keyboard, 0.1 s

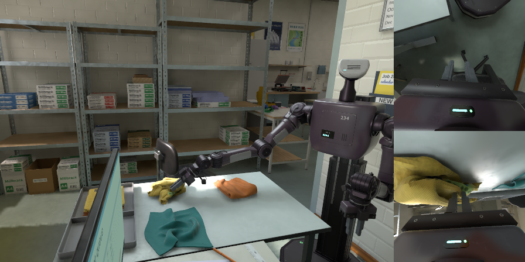R -116 611 1205, -76 62 -20, 25 0 -97, 10. L 623 609 851, 0 100 0, 100 0 -6, 26. Base. Camera 662, 0 24 97, 100 -2 0

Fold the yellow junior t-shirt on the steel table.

R> x1
